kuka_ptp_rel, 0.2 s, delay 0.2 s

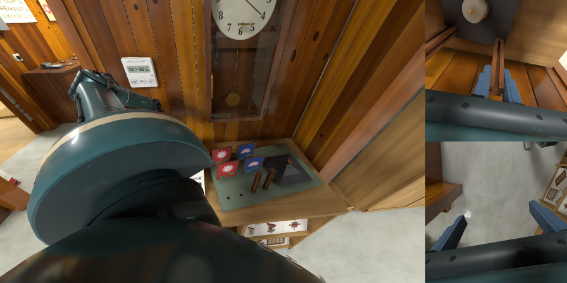R joints 94 5 76 113 81 101 61, 229 -544 1135, 0 0 -100, 0 100 0, 110. L joints 64 103 -109 63 -65 42 -165, 165 780 908, 10 21 -97, -89 45 1, 20. Torso joints 482. Base. Head 59 41. Camera 72 69 1418, 39 65 -66, 86 -52 0

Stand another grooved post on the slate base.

R: PTP_REL {A1 0.01, A2 0.05, A3 0.02, A4 -0.02, A5 0.01, A6 -0.01, A7 -0.03}
L: PTP_REL {A1 -0.18, A2 0.61, A3 0.99, A4 0.63, A5 -0.94, A6 0.51, A7 0.51}
L: GRIP(0.5)
